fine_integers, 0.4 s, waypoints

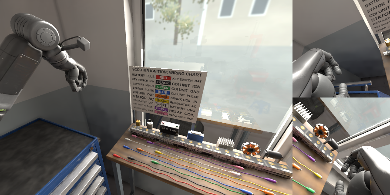R 300 -524 209, -11 -23 -97, 91 -42 0, 9, tips 17 30 106, 18 65 107, 6 43 74, -10 40 66, -22 39 60. L 555 241 373, 0 0 -100, -100 0 0, 9, tips 17 -30 106, 18 -64 108, 6 -43 75, -10 -40 66, -21 -39 60. Base. Camera 113 -4 547, 90 -3 -43, -3 -100 0
29962,-52416,20935,25201,16095,-3219,907,1730,2983,10614,1781,6453,10733,608,4325,7431,-995,4003,6638,-2170,3908,5996,55528,24053,37327,22204,-22222,8,935,1735,-2958,10634,1768,-6444,10789,623,-4344,7456,-964,-4024,6607,-2141,-3918,5960,0,0,0

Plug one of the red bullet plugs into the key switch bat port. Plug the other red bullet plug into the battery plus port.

30416,-51943,21088,24928,16277,-3330,989,1720,2977,10614,1755,6374,10786,595,4334,7489,-1011,4038,6627,-2150,3909,6006,55538,24039,37308,22193,-22213,-12,943,1738,-2935,10646,1727,-6426,10819,614,-4426,7423,-973,-4041,6620,-2100,-3990,5976,17,18,2
